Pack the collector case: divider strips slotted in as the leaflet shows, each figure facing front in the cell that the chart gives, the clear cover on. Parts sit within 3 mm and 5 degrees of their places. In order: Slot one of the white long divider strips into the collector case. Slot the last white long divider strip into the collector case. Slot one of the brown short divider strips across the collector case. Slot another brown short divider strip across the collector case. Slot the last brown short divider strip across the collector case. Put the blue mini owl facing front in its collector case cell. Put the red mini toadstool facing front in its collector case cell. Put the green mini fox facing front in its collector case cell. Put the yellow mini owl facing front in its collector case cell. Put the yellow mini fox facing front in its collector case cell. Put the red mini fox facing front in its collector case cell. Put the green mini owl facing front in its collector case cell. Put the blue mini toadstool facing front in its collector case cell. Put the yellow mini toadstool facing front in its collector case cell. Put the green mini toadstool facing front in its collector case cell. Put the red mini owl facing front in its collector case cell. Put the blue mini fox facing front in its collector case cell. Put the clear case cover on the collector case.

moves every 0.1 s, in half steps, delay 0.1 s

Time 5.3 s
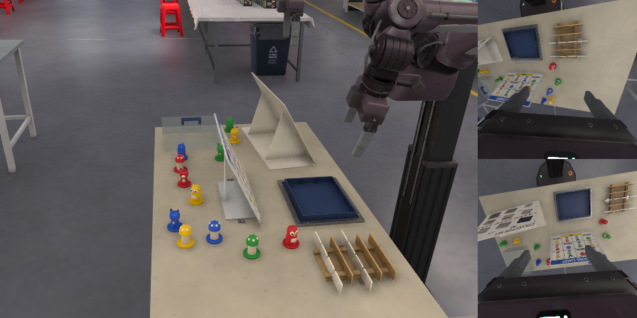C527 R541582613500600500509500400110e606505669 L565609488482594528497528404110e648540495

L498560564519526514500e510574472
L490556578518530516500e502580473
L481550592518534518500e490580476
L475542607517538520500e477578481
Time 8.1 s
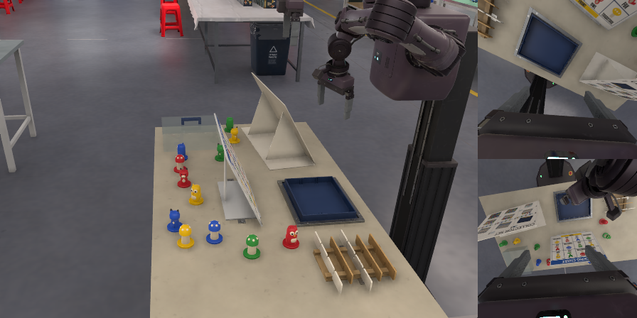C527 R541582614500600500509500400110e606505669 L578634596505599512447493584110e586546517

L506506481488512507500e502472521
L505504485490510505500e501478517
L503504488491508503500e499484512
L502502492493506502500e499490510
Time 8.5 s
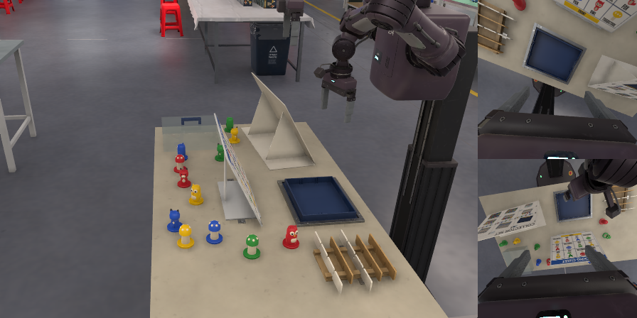C527 R541582614500600500509500400110e606505669 L579635592501600502455498589110e587540522

L501500496e501496504
hold
hold
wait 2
L503498503
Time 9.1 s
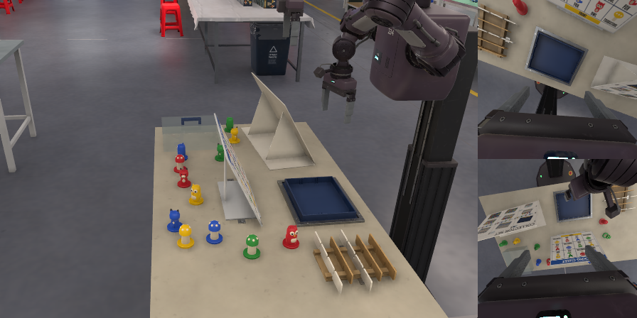C527 R541582614500600500509500400110e606505669 L579636591500600500457500590110e587538523

L505498504
hold
hold
R503500505500502500500 L502500499
R501502511500504500500 L500504492500496500500
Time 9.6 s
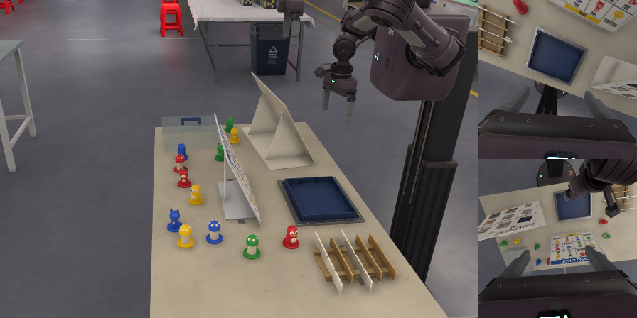C527 R541582614500600500509500400110e606505669 L579636591500600500457500590110e587538523

R496506528500510500500 L499514477500490500500
R491510545500518500500 L495524459499484502500
R484518568500528500500 L492536435499474502500
R478524589499538502500 L489546416500466500500
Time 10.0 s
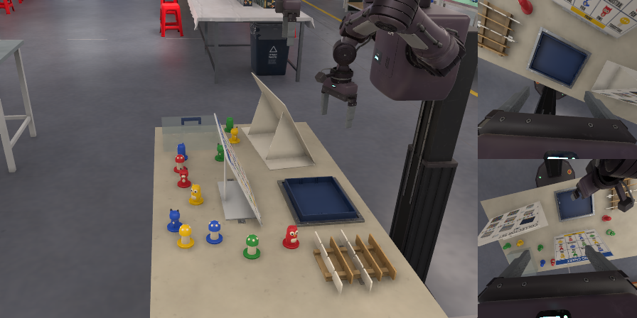C527 R539584619500600500501500400110e606505672 L578639586500600500451500587110e588541518

R475528605499546502500e481510557 L485554402500460500500e551546427
R472530615500548500500e465520569 L485558395500458500500
R471532619500550500500e457532577 L483560393498458501500
R473532621500550500500e456540579 L482562392498456501500e571572437
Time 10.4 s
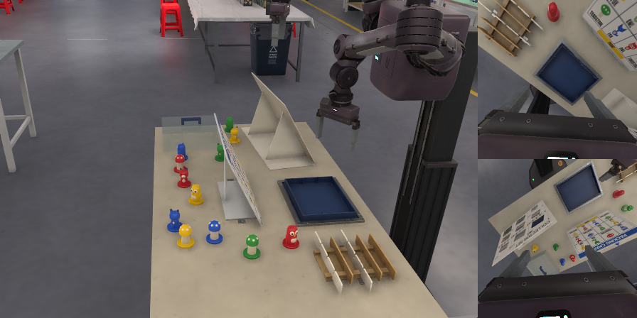C527 R533590641500600499468499405110e603507686 L575651564500600501427500569110e600551502

R472532623502550501500e459546576 L482560391500456500500e575578445
R471532619502550501500e463550570 L485560389498456499500e573570459
R472534615502550501500e468552566 L485560389498456501500e562560472
R474536609502550501500e473552557 L483560389498456501500e551548482
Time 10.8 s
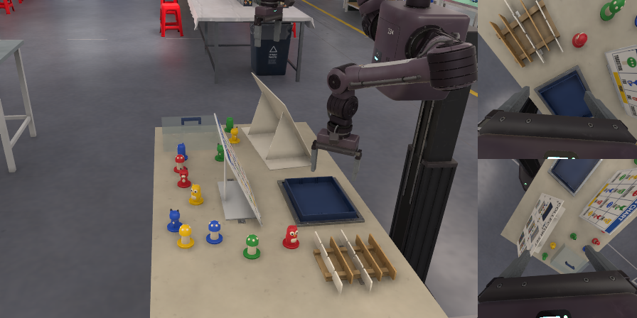C527 R526597668500600499435499424110e595517704 L571665540501600501409500541110e617567490

R479540592500544500500e476548545 L482560391499456502500e536534490
R483542572500538500500e480542534 L482560392499458502500e522524496
R489538545502530501500 L483552403498462501500e504516499
R495530526502522501500e491512502 L487546415498466501500e496514501
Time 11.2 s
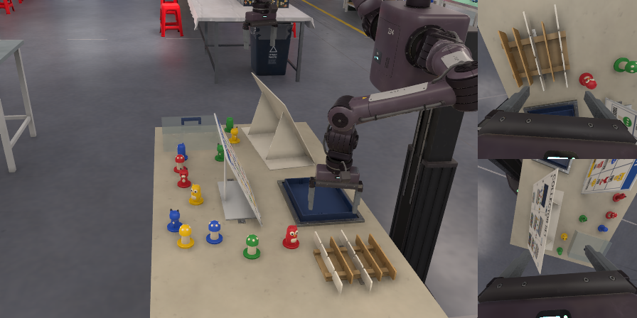C527 R521606688500600499413500451110e591527716 L567679515500600500400500508110e627576487

R499516510500512500500e490510505 L490534435499474502500
R503506503499504502500 L494524457500482500460
L496512478500490500460
R503500503500500500500 L500502494499496502460
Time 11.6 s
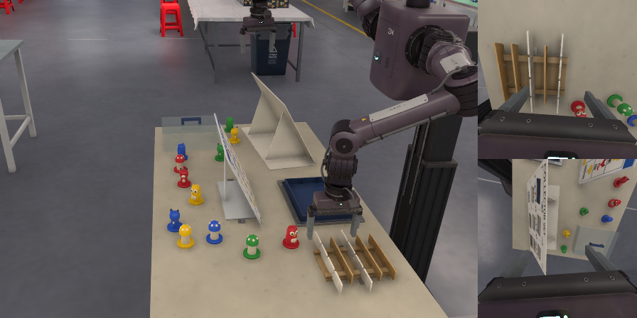C527 R520611691500600500408500460110e590530718 L565688500501600500401501487110e626578487

R501500502 L502498501
L502498501500500500460
L501498502500500500460
L501498502500500500460
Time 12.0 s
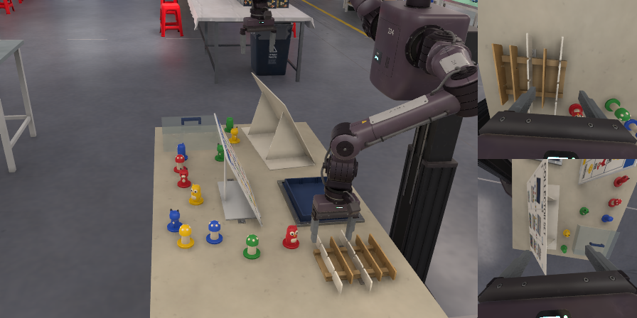C527 R520611691500600500408500461110e590530718 L565688498500600500401500485079e626578487

L502498501500500500460
hold
hold
hold
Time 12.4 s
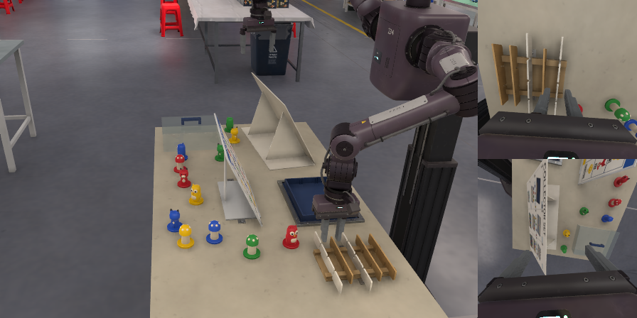C527 R520611691500600500408500460110e590530718 L564688498500600500401500485024e626578487

hold
hold
R503498503
R505498504
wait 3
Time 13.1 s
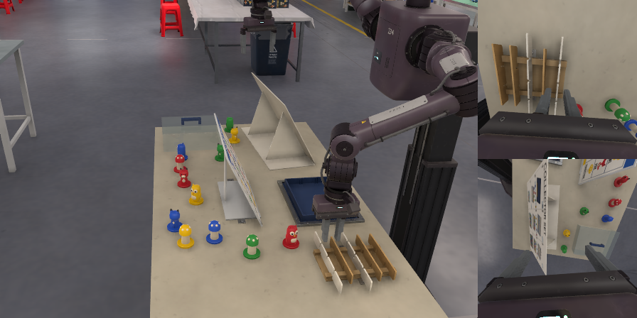C527 R520611691500600500408500460110e590530718 L565688498500600500401500485024e626578487

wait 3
L501504502
L501510502
L501526502
L499542502
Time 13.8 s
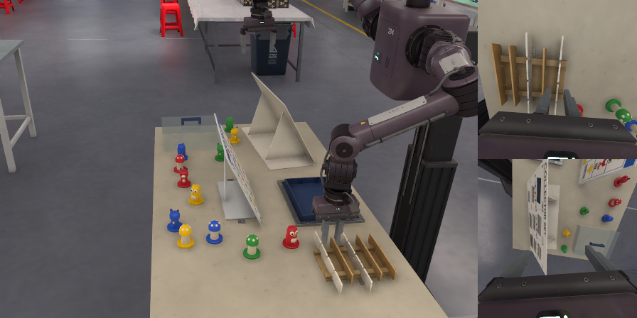C527 R520611691500600500408500460110e590530718 L564689499500600500401500485024e625578487

L499556502
L498564501500500500476
L499556502
L501540502
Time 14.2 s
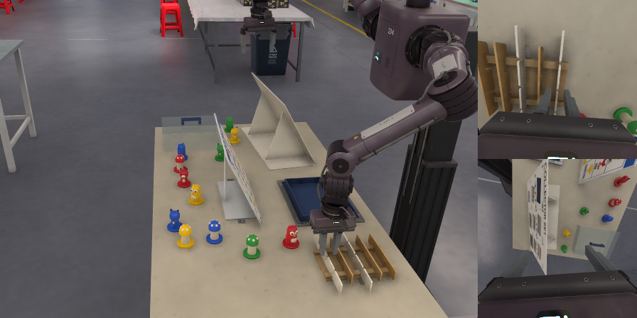C527 R520611691500600500408500460110e590530718 L564702499501600500401501485024e618582489

L503522503
L504510501499500502500
hold
hold
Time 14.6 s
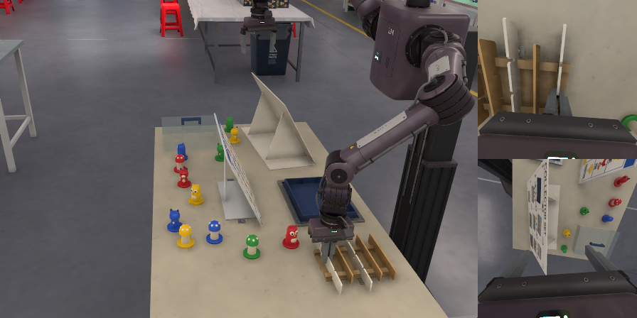C527 R520611692500600500408500460110e590530718 L564707499500600500401500485004e616584490

hold
L502504501
L504496501
L503480505
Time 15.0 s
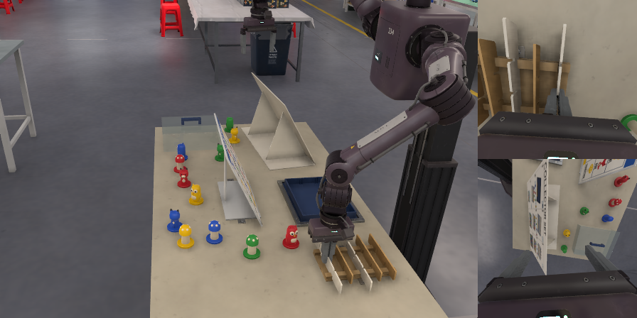C527 R520611692500600500408500460110e590530718 L564707499500600500401500485003e616584490

L502458513
L502442534
L504436557
L502442584
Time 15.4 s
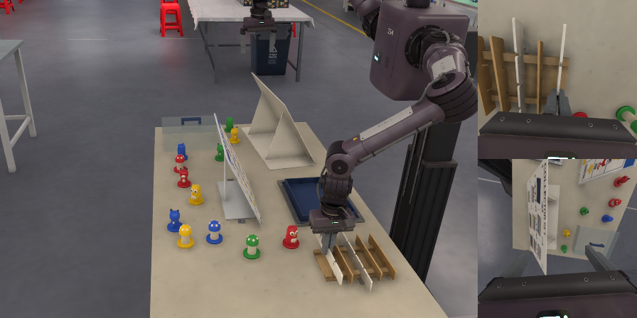C527 R520611691500600500408500460110e590530718 L564700502500600500401500485003e620582488

L503450603
L501456617
L503460626
L504462628
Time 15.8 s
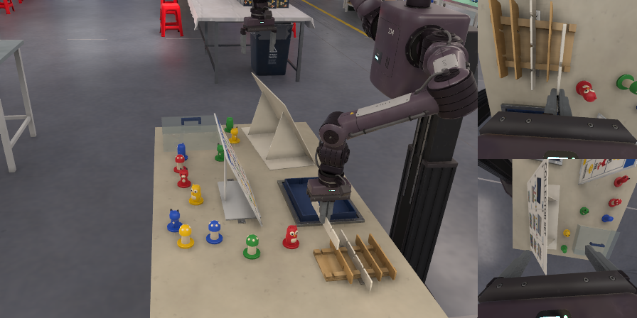C527 R520611691500600500408500460110e590530718 L564688524499600500401499485003e617580489

L505462626e418496538
L505462626e411494547
L503462624501500498500e408494556
L502468620
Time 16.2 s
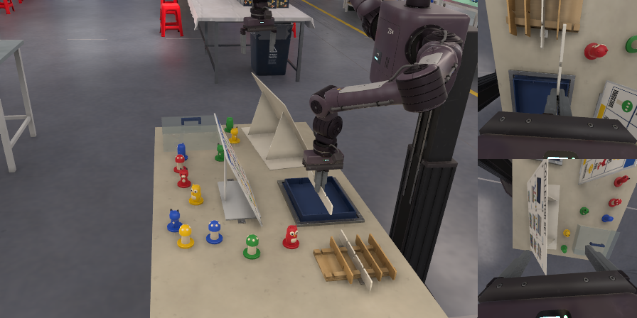C527 R520611691500600500408500460110e590530718 L564680552500600499401500486003e601580496

L503476611
L505494591
L503510568e450502556
L503522540e465492542
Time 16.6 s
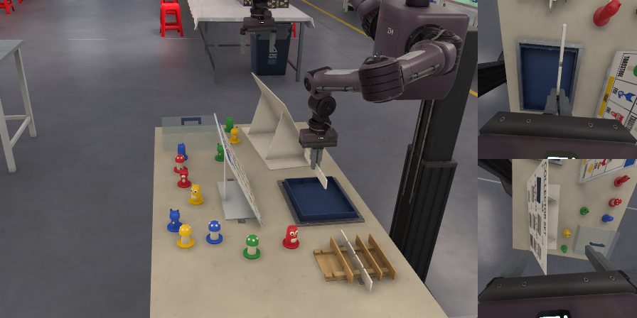C527 R520611692500600500408500460110e590530718 L564675577501600499401500486003e583581511

L503524518e483500524
L503516505e493504510
L502510499
hold
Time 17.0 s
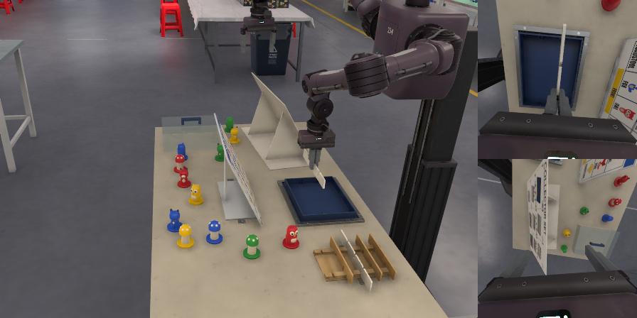C527 R520611692500600500408500460110e590530718 L565680583501600499401501485003e578580518

hold
hold
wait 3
L501500496
hold
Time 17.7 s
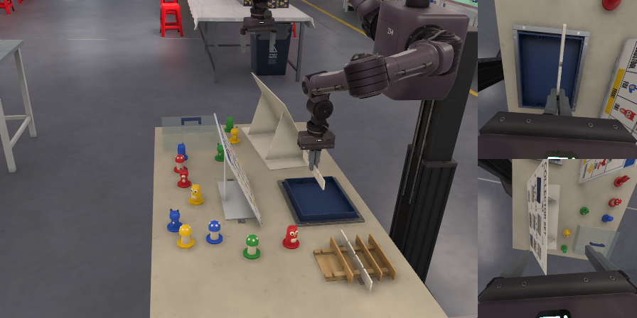C527 R520611692500600500408500460110e590530718 L564680583501600500401501485003e578580517

hold
L502498499
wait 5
L502502499
L502508499
L505520497
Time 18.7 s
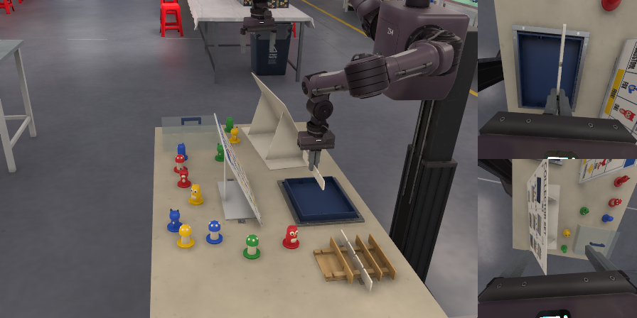C527 R520611692500600500408500460110e590530718 L564680582501600500401501485003e578581517

L505532497
L502546499502500501500
L502556499
L502558499
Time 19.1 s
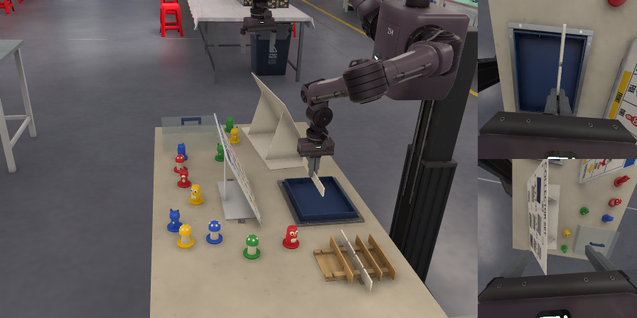C527 R520611692500600500408500460110e590530718 L565688582501600500401501486003e578585518

L502554499
L502544501
L502536499
L502530499e497514512
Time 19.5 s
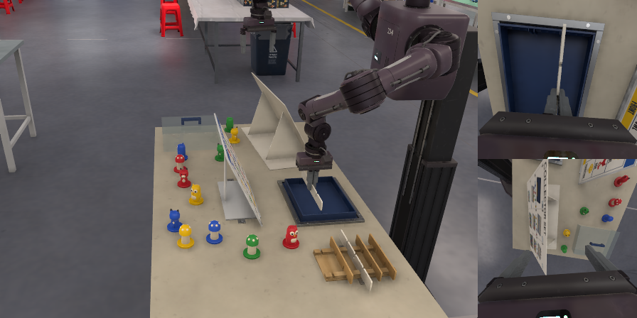C527 R520611692500600500408500460110e590530718 L565700582501600500401501485003e578592520

L502526499e495508511
L502522499
L502516499
L502510501
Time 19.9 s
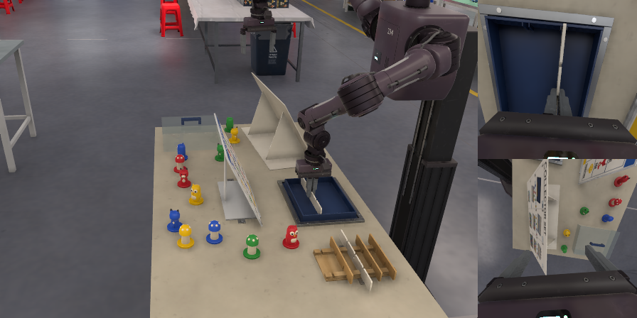C527 R520611692500600500408500460110e590531718 L565706582501600500401501485003e578594522

L502506499
hold
hold
hold
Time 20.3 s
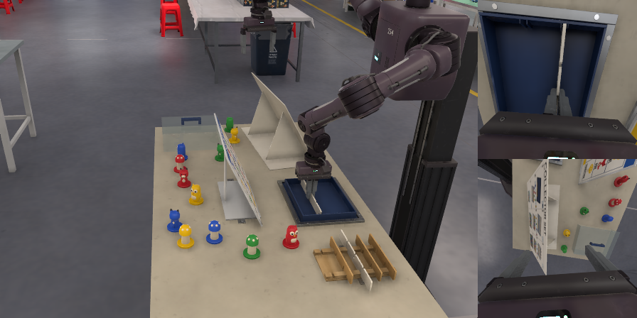C527 R520611692500600500408500460110e590531718 L565707582500600501401500486003e578595522

L502500499500500500500
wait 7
L502498499500500500517
hold
hold
hold
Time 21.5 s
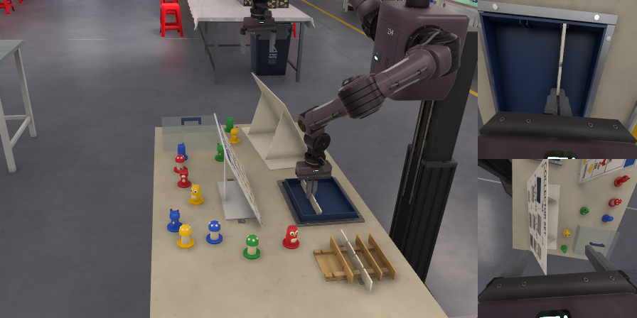C527 R520611692500600500408500460110e590531718 L565707582500600501401500485003e578595522

hold
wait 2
L501498498
L501492498498500501500
L501478496
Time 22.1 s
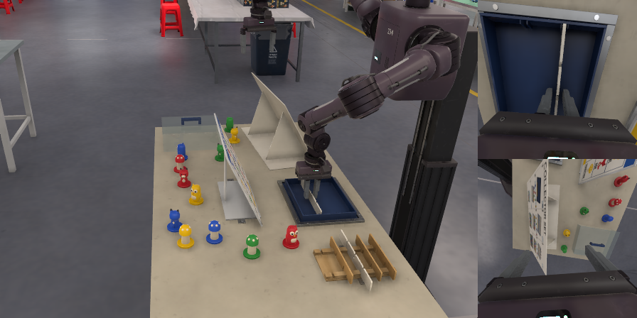C527 R520611692500600500408500460110e590531718 L565707582500600501401500485020e578595522

L504464495500500500504
L507452483
L510448465
L514454444
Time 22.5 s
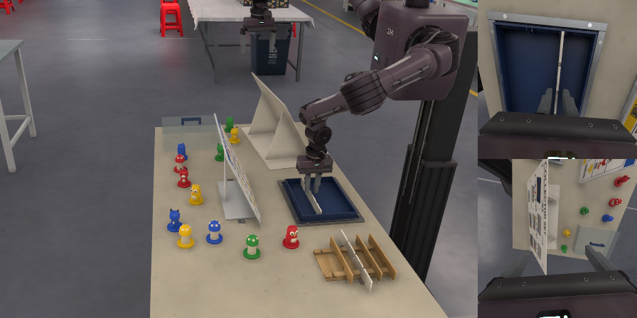C527 R520611692500600500408500460110e590531718 L565700581500600500401500486020e579591519

L521466423e548464437
L525478401498500499500
L526488389
L531492382
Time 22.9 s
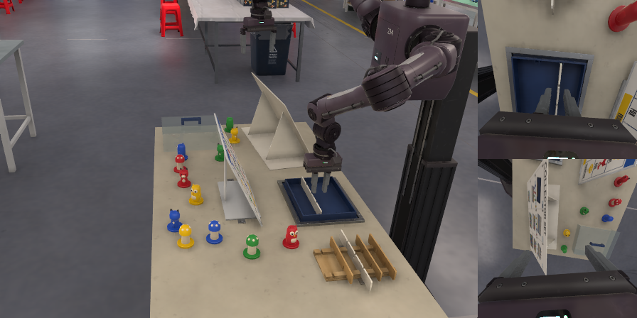C527 R520611692500600500408500460110e590531718 L569692564500600500401500485024e590583505

L531494382
L531494382
L529494381
L529494381
